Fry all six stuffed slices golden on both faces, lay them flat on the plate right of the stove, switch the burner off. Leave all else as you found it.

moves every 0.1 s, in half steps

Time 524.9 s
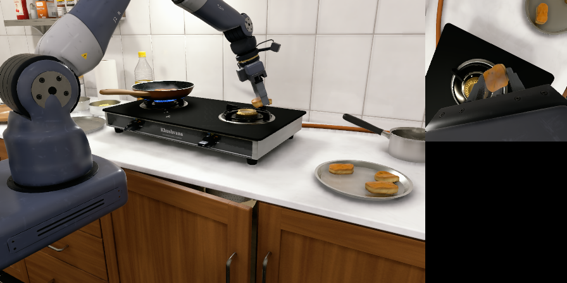C519 R544559501536593505514500401047e471462444

R598528427500520496500
R598534427500518496497
R596538426500518496496
R595538428500520496500
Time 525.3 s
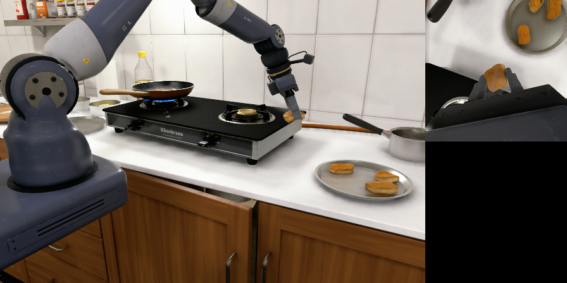C519 R566567485538592500499500400044e483470441

R597538429500520496500
R598538427500518496500
R595538428498518495500
R595538428498520495503
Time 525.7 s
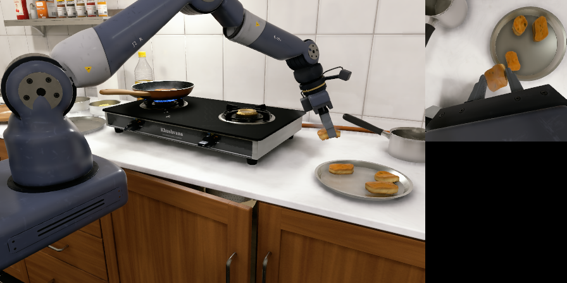C519 R587576469540591494485500401043e496484436

R587536435500518496500
R575530445500514496497
R555520461500510496500
R535512473499506497500
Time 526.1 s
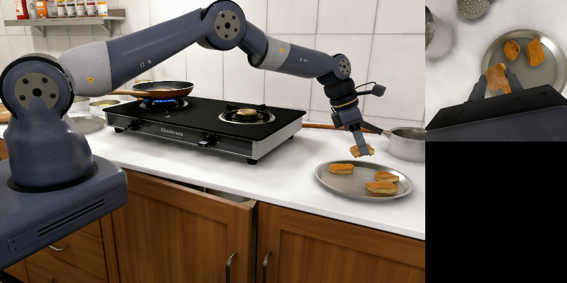C519 R604583457541590489473500404044e506501432

R516504486499504497500
hold
hold
hold
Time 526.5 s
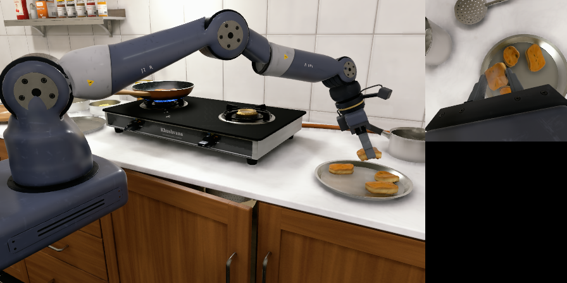C519 R606584456542590488472500404044e507505431

R498498499
hold
hold
hold
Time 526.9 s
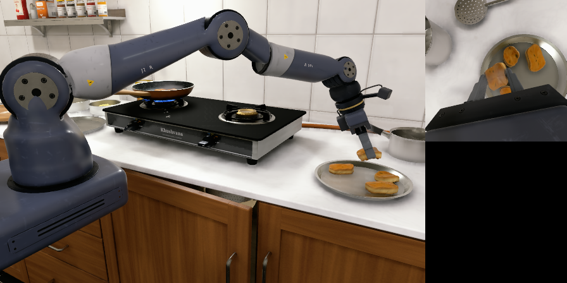C519 R606584456542590488472500404044e507505431

hold
R497498501
R495498502
hold
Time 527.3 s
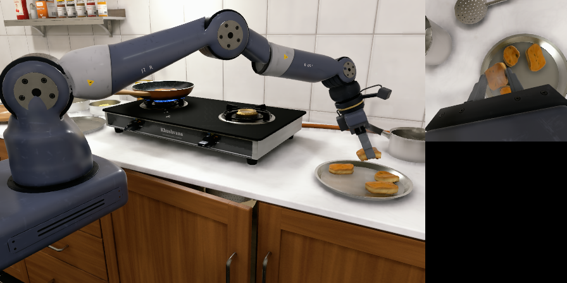C519 R606584456542590488472500404044e507504431

hold
hold
R498508499
R496522498
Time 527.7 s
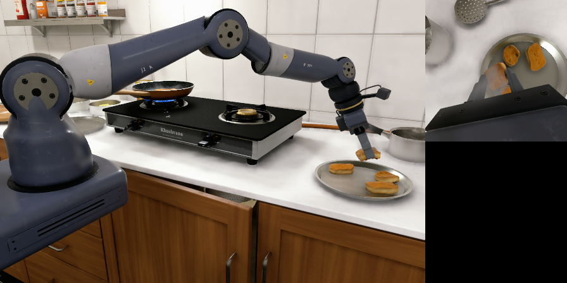C519 R606585456542590488472500404044e507504432

R497536496
R497542496
R496534498
R498524499500500500516
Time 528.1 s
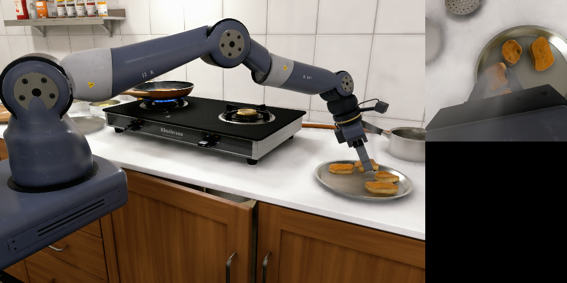C519 R606593455542590488472500404044e508509432

R498510499
hold
hold
hold
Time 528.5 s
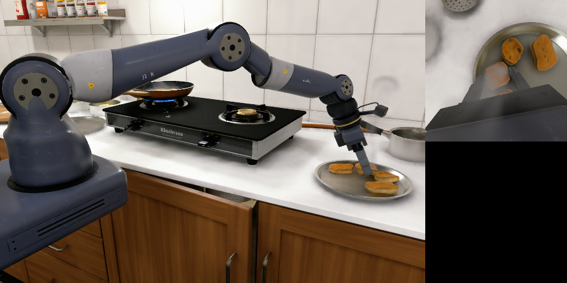C519 R606595455542590488472500404060e508510432

hold
R497488501
R494476503503502499513
R479462514508512498500
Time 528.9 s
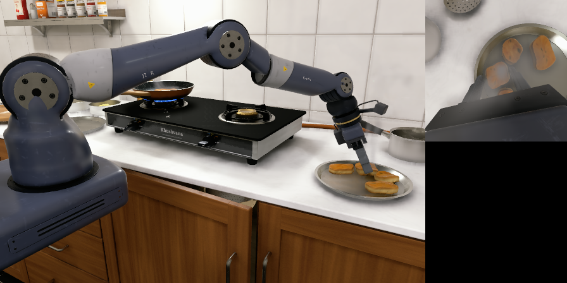C519 R605593456542590488471501404063e507508432

R465450527516522495500
R445442543525534495500
R430442555534544496500
R418442565540552497500
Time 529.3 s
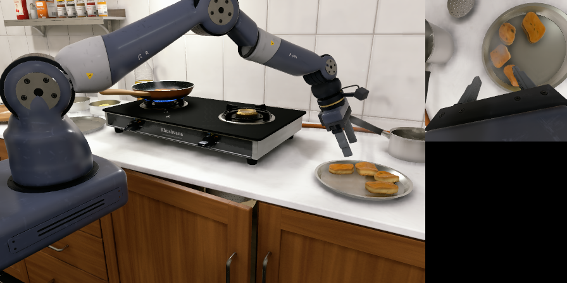C519 R594581465543590494449519416073e500490434

R410444570542556498500
R409446574545558501500
R411446573545558506500
R412446571543558509500
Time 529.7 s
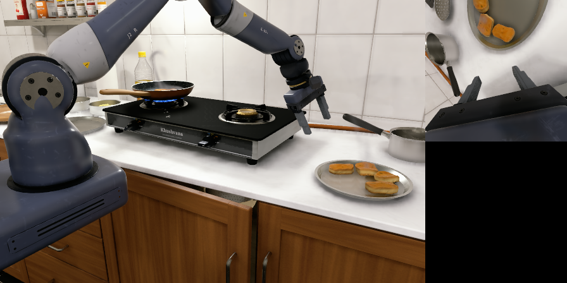C519 R575569481543590505420540455073e488473438

R410448572543558509500
R409452574543558514500
R408458575543560516500
R407468577542562520500
